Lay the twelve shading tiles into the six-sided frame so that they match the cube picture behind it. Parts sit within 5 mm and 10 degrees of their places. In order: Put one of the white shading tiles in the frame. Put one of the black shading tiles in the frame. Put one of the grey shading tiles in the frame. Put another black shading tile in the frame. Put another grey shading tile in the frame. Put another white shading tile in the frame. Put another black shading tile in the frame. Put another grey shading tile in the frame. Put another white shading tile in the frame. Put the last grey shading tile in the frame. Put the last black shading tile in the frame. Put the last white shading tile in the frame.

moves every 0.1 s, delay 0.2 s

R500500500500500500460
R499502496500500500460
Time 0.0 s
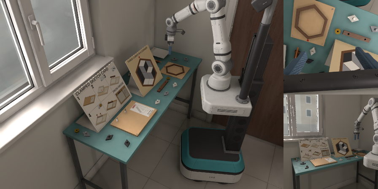C539 R550748689500600501489501401110e608640635

R497506490500501500460
R493512477499502500460
R489520464499504500460
R486527453500505500460
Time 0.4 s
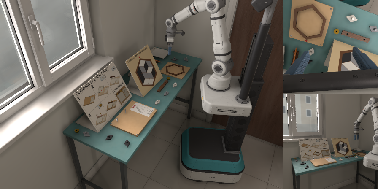C539 R550750686500600501488501401093e607640635

R484531446500507500460
R483533443500508500460
R482534442500509500500
R482534442500509500500
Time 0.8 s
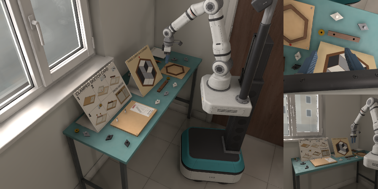C539 R543763664500600500479500402053e601640630

R482533442499510500500
R482533442499510501500
R482533442499510501500
R482533442500509500500
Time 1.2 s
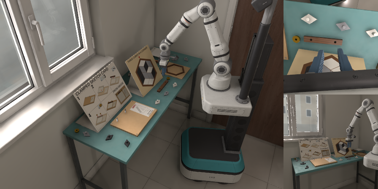C539 R536775643500600500467501406031e593643626

R482533442500508500500
R484531447499507500500
R486526455499505501500
R489519468499503501500
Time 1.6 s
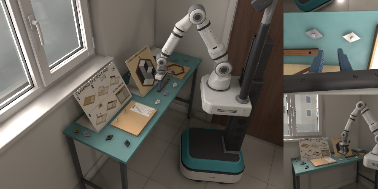C539 R529788619501600501456501410031e578649618

R492512478
R496506488499501500500
hold
hold
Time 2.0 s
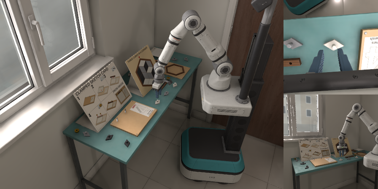C539 R525796607500600500452500412031e570655610

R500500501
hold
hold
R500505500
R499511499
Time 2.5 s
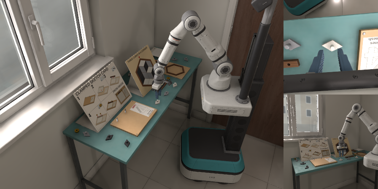C539 R525796607500600500452500412031e569656609

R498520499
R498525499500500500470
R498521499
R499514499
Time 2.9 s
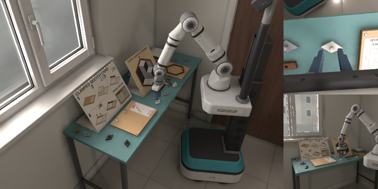C539 R525800606500600500452500412031e566658609

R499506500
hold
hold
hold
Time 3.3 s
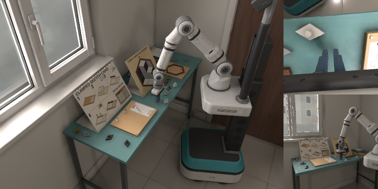C539 R524807606500600500452500412007e561663609

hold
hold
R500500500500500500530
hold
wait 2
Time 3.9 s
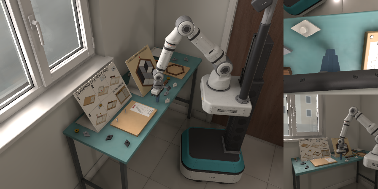C539 R524807606500600500452500412000e561663609

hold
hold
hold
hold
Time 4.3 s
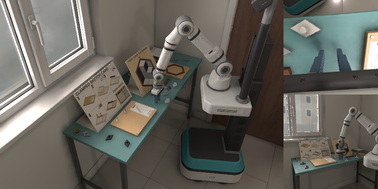C539 R524807606500600500452500412030e561663609

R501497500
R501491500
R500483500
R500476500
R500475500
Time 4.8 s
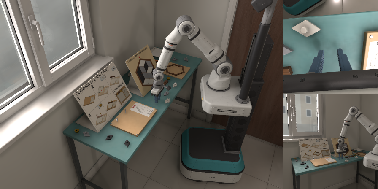C539 R524805606500600500452500412030e562662609

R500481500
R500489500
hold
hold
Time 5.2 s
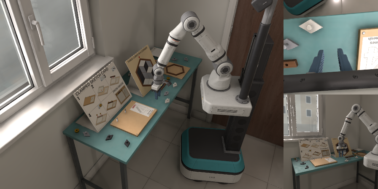C539 R524796606500600500452500412030e568656609

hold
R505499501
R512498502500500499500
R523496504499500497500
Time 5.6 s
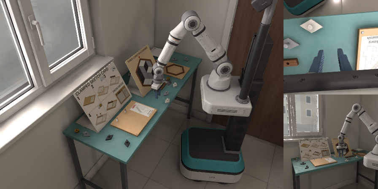C539 R524795606500600500452500412030e569656609

R531496506498500496500
R534497506497500496500
R531499505498500496500
R522501504499500497500
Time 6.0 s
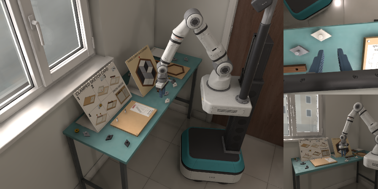C539 R536794608504600497452500412030e574652611

R513503503499500498500
R506503502
hold
hold
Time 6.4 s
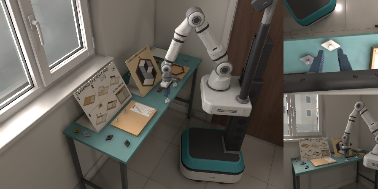C539 R542795610508600496452500412030e575651613

hold
R500505499
R500512499
R500521499
R500526500500500500470
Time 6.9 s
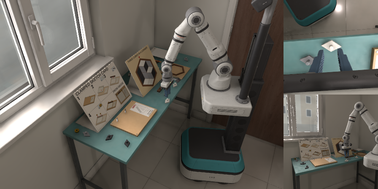C539 R542796609508600496452500412030e573653612

R500522500
R500515500
hold
hold
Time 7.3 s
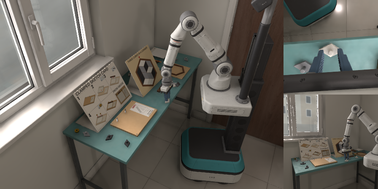C539 R542805609508600496452500412027e566658612

R500500500
hold
hold
hold
R500493500
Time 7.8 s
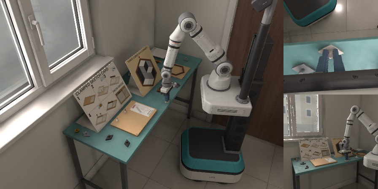C539 R542807609508600496452500412011e565659612

R500484501
R501472506
R502466515
R503470533500499500500
R505479551
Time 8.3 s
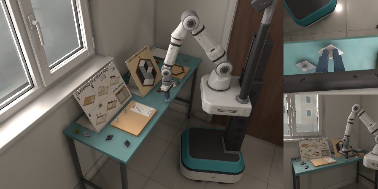C539 R542801610507600496452500412011e570655613

R507490563500498499500
R508496567500497500500
R508500568501497500500
R508501568501497500500
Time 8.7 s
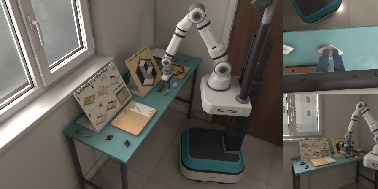C539 R544791628508600495453499412011e579649623

R508501568501497499500
R508501568501497500500
R507501569501497500500
R507501569501497500500
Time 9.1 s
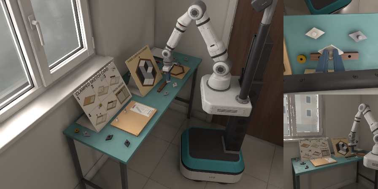C539 R547791656508600495457499410011e582651639

R507500569501497500500
R508501568501497500500
R508502568
R507504566501498500500
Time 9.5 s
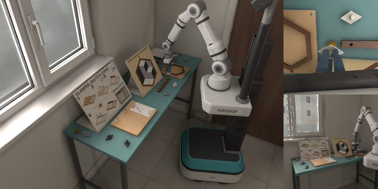C539 R551791687508600496461499408011e585656656

R506506558501498500500
R505509546
R503511530501499500500
R501512516
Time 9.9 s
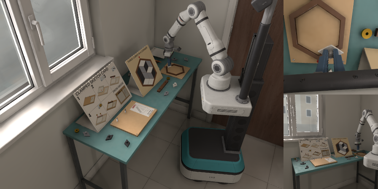C539 R554793712508600496464500407011e587664669

hold
R500502501500500500500
R500500500
hold
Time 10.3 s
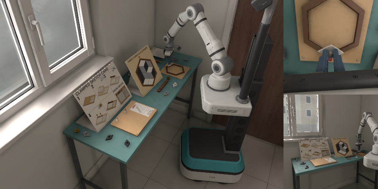C539 R554796718508600497464500407011e586667672

R500501500
R500506500
R500512499
R500516499
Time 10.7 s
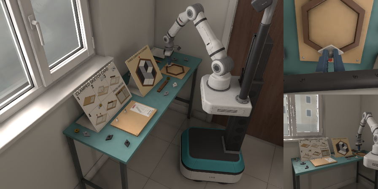C539 R554796718508600497464500407011e586667672

R500515499
R500512500
R500509501
R500505501
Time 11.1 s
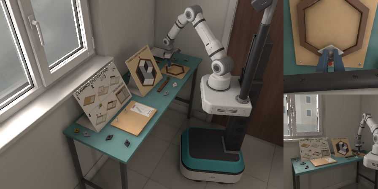C539 R554803718508600497464500407011e584671675

R500503500
hold
hold
R499501500500499500510
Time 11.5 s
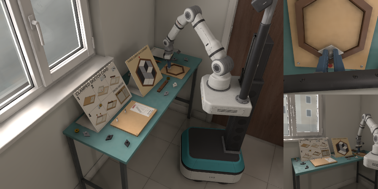C539 R554804718508600497464500407011e583672676

hold
hold
hold
R501496500
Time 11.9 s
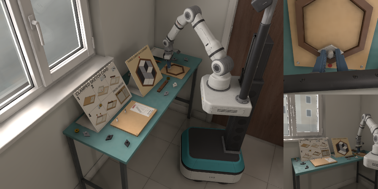C539 R554805718508600497465500406021e583672675

R501489500
R495480502500501500500
R484472505
R467474511500503501509
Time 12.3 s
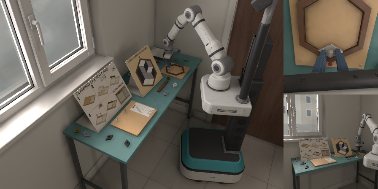C539 R554802718508600497465500406021e584671675

R450483517501505503500
R439493520501506504500
R435499522502506504500
R438501521502506504500
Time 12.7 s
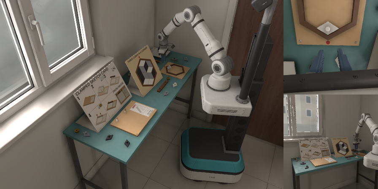C539 R539793723506600498460500408030e581671672

R446503518502505503500
R460505513501504502500
R475506508501502502500
R487505505
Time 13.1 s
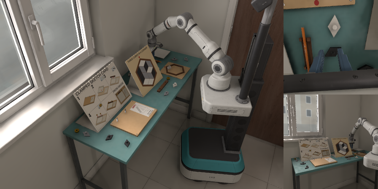C539 R515793731502600500453500412030e570683675

hold
hold
hold
hold
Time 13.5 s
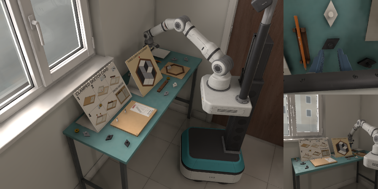C539 R510795733500600500452500412030e567689676

hold
R500505500
R501512500
R501521500
R502525500500501500470
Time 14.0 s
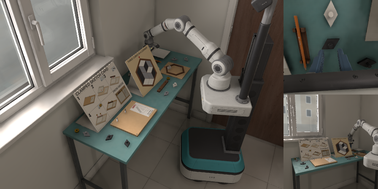C539 R510796733500600500452500412030e567690676

R501522500
R501515501500500500500
R500507500
hold
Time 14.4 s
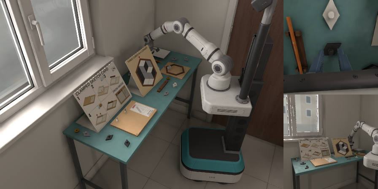C539 R511804733500600500451500413029e565694678

hold
hold
hold
hold
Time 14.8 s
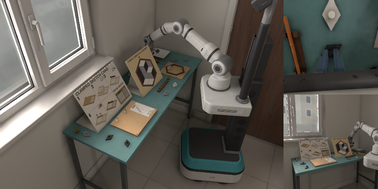C539 R511806733500600500452500412011e565696679

R501493500
R501485500
R506474497500498500500
R513469492500496500500
R528473482500491500500
R542482473500485500500
